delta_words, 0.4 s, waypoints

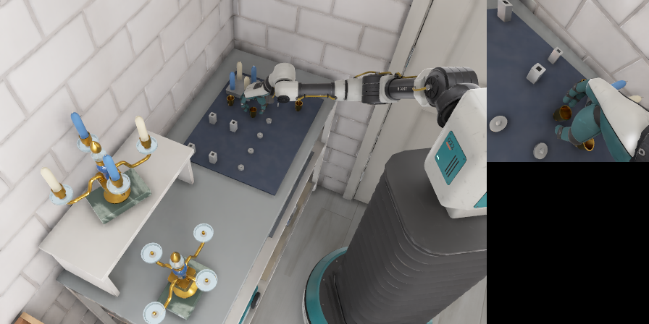R 29 1226 1115, 0 100 0, -94 0 34, 44, tips 15 17 124, 23 76 126, 6 76 126, -10 40 66, -21 39 60. Base. Camera 1272, -1 82 58, 100 1 0

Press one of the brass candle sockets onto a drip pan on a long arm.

R down 6 ccw 1 open 1t500501499i500500500m500499499r500499500l500500499 B500500500
